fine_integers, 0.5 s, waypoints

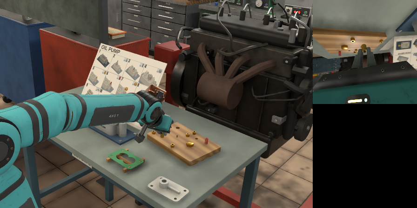R 588 127 929, 63 24 -74, -36 93 0, 13. Camera -257 -671 1583, 64 64 -42, 71 -70 4
58829,12684,92892,-4395,23699,1648,1275

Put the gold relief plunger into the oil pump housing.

55265,27334,94985,-4657,23611,1894,0
